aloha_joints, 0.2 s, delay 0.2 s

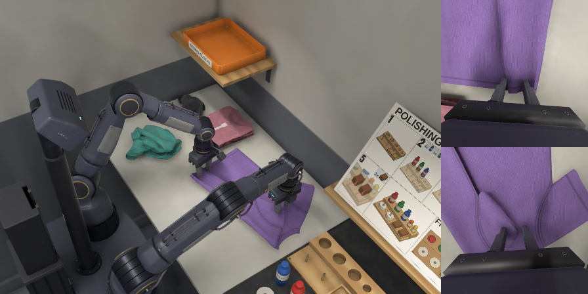R joints -4 58 2 51 -23 75 -78, 642 -182 21, 0 0 -100, 100 0 0, 34. L joints -28 40 -20 92 -8 53 -63, 497 116 20, 0 -1 -100, -99 -17 0, 34. Torso joints 401. Base. Camera -157 -914 1404, 40 57 -72, 83 -55 3
[-0.491, 0.706, -0.351, 1.609, -0.137, 0.932, -1.103, 0.31, -0.073, 1.006, 0.039, 0.890, -0.401, 1.301, -1.358, 0.31, 0.401, 0.000, 0.000, 0.000]

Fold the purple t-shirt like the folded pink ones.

[-0.506, 0.697, -0.362, 1.629, -0.132, 0.926, -1.101, 0.25, -0.073, 0.986, 0.039, 0.928, -0.401, 1.286, -1.351, 0.11, 0.401, 0.000, 0.000, -0.001]
